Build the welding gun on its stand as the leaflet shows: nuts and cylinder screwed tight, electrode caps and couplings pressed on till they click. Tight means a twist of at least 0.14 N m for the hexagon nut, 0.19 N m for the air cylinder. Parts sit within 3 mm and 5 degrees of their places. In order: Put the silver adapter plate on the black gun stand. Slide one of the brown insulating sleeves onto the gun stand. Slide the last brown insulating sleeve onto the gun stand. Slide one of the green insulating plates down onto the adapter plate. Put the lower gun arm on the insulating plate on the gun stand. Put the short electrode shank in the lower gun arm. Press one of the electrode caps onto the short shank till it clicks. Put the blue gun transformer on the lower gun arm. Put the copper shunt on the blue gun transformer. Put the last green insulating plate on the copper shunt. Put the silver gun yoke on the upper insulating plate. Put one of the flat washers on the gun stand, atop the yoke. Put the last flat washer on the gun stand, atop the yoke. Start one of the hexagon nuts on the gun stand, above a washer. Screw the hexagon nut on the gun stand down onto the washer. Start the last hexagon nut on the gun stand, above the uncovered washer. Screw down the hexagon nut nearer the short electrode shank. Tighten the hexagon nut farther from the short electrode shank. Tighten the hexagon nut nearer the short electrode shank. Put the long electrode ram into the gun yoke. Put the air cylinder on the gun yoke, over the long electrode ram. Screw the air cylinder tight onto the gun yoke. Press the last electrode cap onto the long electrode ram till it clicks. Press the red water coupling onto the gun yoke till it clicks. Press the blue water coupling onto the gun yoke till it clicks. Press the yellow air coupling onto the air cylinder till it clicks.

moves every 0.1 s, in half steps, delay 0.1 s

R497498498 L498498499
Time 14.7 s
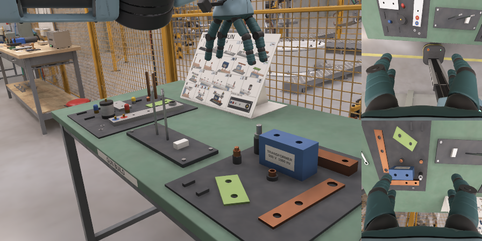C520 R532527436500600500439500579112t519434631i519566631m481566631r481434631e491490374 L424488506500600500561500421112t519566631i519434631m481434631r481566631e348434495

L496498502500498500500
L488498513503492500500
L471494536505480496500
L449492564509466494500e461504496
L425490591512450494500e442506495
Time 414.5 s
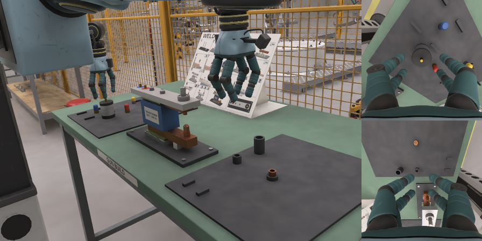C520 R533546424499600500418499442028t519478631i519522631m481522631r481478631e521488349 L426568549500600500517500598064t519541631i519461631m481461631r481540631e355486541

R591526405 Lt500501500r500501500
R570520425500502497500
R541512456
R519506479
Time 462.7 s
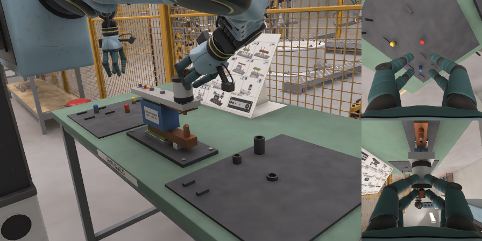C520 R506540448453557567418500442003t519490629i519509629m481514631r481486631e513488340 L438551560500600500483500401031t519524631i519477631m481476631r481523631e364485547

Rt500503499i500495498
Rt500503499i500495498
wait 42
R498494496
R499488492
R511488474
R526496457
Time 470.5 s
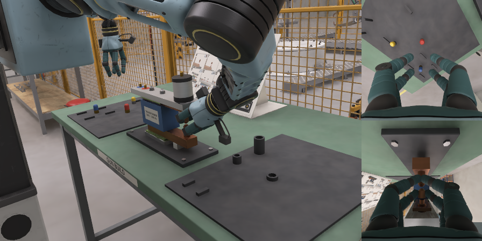C520 R504572452453557567418500442000t519493628i519505627m481513631r481486631e519501350 L438551560500600500483500401031t519524631i519477631m481476631r481523631e364485547

R498494499
R498492499
R498490499
R498490499
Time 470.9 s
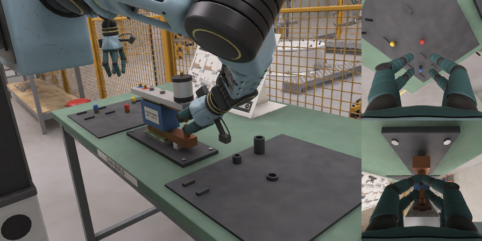C520 R504571452453557567418500442000t519493628i519505627m481513631r481486631e519501350 L438551560500600500483500401031t519524631i519477631m481476631r481523631e364485547

R498492499
hold
hold
R501498498
hold
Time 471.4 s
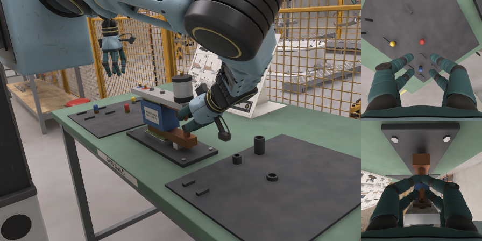C520 R503570452453557567418500442000t519493628i519505627m481513631r481486631e519500350 L438551560500600500483500401031t519524631i519477631m481476631r481523631e364485547

hold
hold
R498496499t500506497i500491495m500480490r500520490
R498492499t500507497i500489495m500479490r500521490
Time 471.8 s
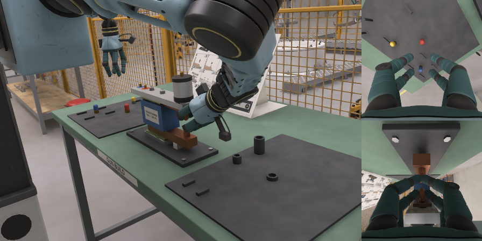C520 R504570452453557567418500442000t519493628i519505627m481513631r481487631e519500349 L438551560500600500483500401031t519524631i519477631m481476631r481523631e364485547

R498490499
R498490499i500490495r500521490
R498490499
R498490499
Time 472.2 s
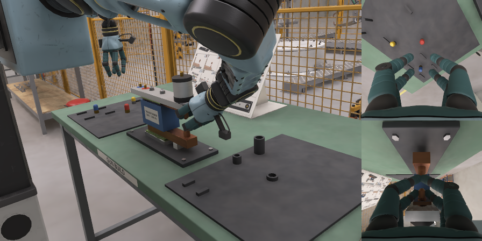C520 R504569452453557567418500442000t519493628i519504627m481513630r481487630e519500349 L438551560500600500483500401031t519524631i519477631m481476631r481523631e364485547

hold
hold
R498496499
R498502499
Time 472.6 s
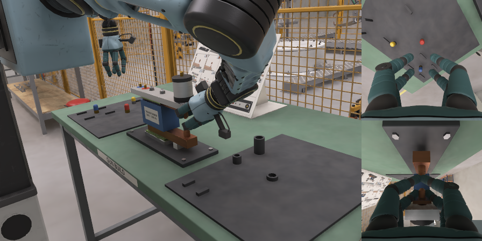C520 R504568452453557567418500442000t519493628i519504627m481514631r481487630e519499349 L438551560500600500483500401031t519524631i519477631m481476631r481523631e364485547

R498504499
R500506497
hold
hold
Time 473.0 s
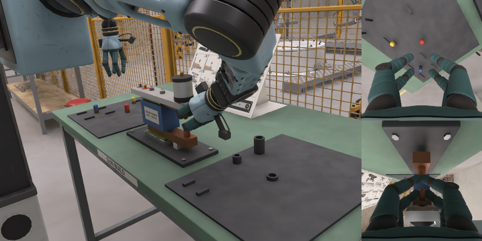C520 R504569452453557567418500442000t519493628i519504627m481513631r481487630e519500349 L438551560500600500483500401031t519524631i519477631m481476631r481523631e364484547

hold
hold
hold
hold
hold
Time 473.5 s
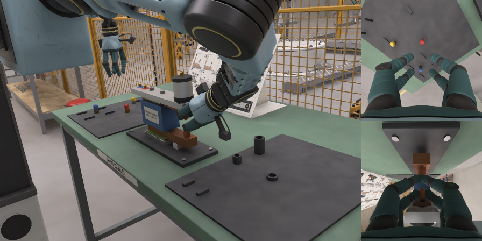C520 R504569452453557567418500442000t519493628i519504627m481513631r481487630e519500349 L438551560500600500483500401031t519524631i519477631m481476631r481523631e364485547

hold
hold
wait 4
R498498499
R498496499
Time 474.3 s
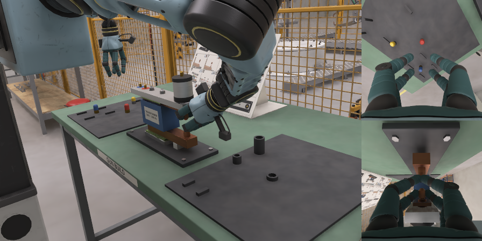C520 R504569452453557567418500442000t519493628i519504627m481513631r481487630e519500349 L438551560500600500483500401031t519524631i519477631m481476631r481523631e364485547

R498492499
R498490499
R498488499
R498486499
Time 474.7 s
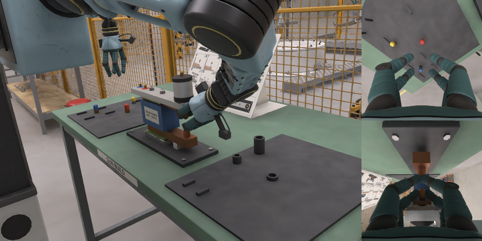C520 R504568452453557567418500442000t519493628i519504627m481513631r481487630e519500349 L438551560500600500483500401031t519524631i519477631m481476631r481523631e364485547

hold
hold
R498496499
R498502499
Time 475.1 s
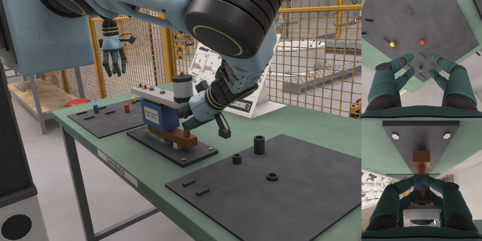C520 R504568452453557567418500442000t519493628i519504627m481514631r481487630e518499349 L439551560500600500483500401031t519524631i519477631m481476631r481523631e364485547

R498506499
R498506499
R500506497
hold
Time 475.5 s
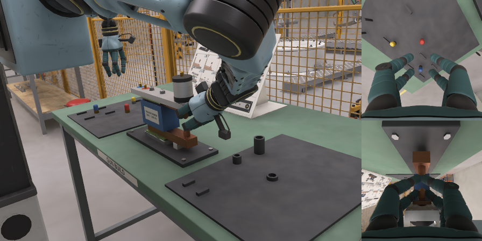C520 R504569452453557567418500442000t519493628i519504627m481513631r481487630e519500349 L438551560500600500483500401031t519524631i519477631m481476631r481523631e364484547

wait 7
R500500497
R500496497
R500490497
R498486499
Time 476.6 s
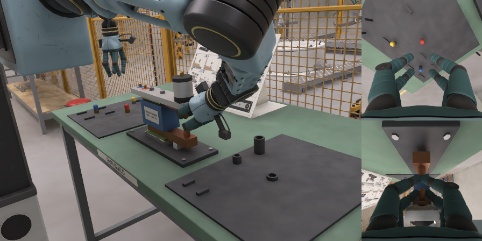C520 R504568452453557567418500442000t519493628i519504627m481513631r481487630e519500349 L438552560500600500483500401031t519524631i519477631m481476631r481523631e364485547

hold
R498490499
R498496499
R498500499
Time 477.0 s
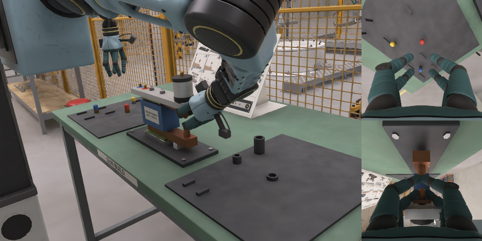C520 R504568452453557567418500442000t519493628i519504627m481514631r481487630e518499349 L439551560500600500483500401031t519524631i519477631m481476631r481523631e364485547

R498504499
R500504497r500520490
Rt500502499i500496497m500485493r500514493
Rt500493502i500507502m500498498r500502498
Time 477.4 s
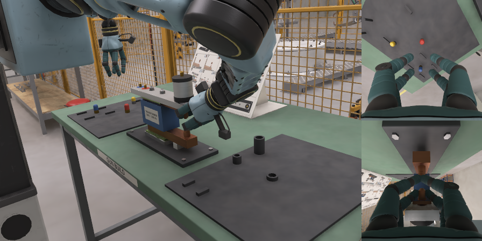C520 R504568452453557567418500442000t519493628i519504627m481514631r481487630e519500349 L438551560500600500483500401031t519524631i519477631m481476631r481523631e364484547

Rt500487503i500515504m500506500r500493501
Rt500487503i500516504m500508501r500492501
Ri500512503m500508501r500491501
Ri500506501m500505500r500495500
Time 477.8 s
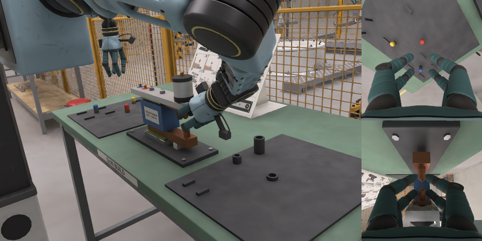C520 R504569452453557567418500442020t519481631i519517631m481519631r481481631e519500349 L438551560500600500483500401031t519524631i519477631m481476631r481523631e364484547

Rm500501500r500498500
R500500497r500501500
R509500484r500501500
R519500469
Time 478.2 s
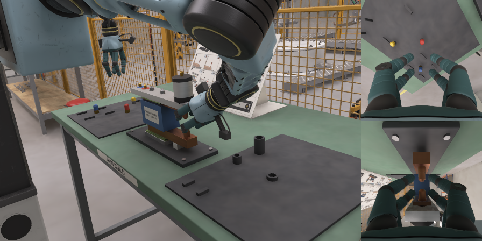C520 R504569452453557567418500442026t519479631i519521631m481521631r481478631e519500349 L438551560500600500483500401031t519524631i519477631m481476631r481523631e364485547

R531500453
R534500445
R527498458
hold
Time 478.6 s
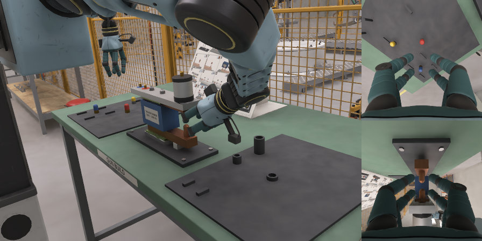C520 R509569444453557567418500442026t519479631i519521631m481521631r481479631e517497346 L438551560500600500483500401031t519524631i519477631m481476631r481523631e364485547

R504500491
hold
hold
hold
R519488477487500491500 L498528499
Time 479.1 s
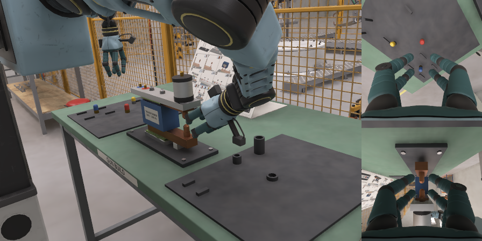C520 R510569443453557567418500442026t519479631i519521631m481521631r481479631e516496345 L438551560500600500483500401031t519524631i519477631m481476631r481523631e364485547

R542476451472500480500 L498560499
R569462424456500469500 L498598499
R586452406444500461500 L498620499
R597448394438500456500 L497616498
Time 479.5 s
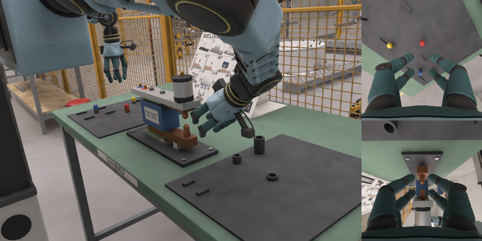C520 R516566436458569559418500442026t519479631i519521631m481521631r481479631e514491341 L439560560499600500483500401031t519524631i519476631m481476631r481523631e366485548

R603446389435500454500 L497594498
R604446387433500453500 L497556498
R602446391435500454500 L498526499
R587454405443502460500
